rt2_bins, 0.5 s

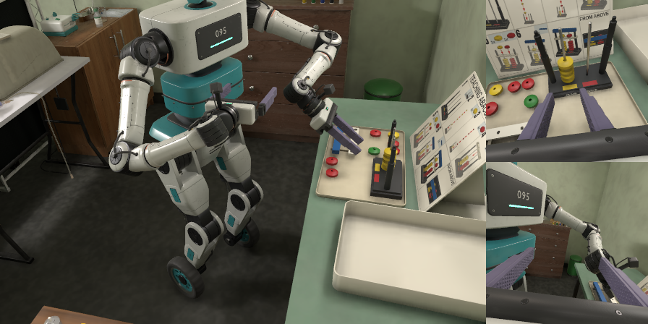R 345 -99 1110, -34 94 -7, 94 35 3, 128. L 583 123 898, 72 28 -64, 37 -93 0, 50. Base. Camera 1070 -919 1645, -56 59 -58, 75 65 -6

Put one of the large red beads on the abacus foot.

0 128 128 128 128 128 128 0 51 110 100 126 133 112 147 128 128 128
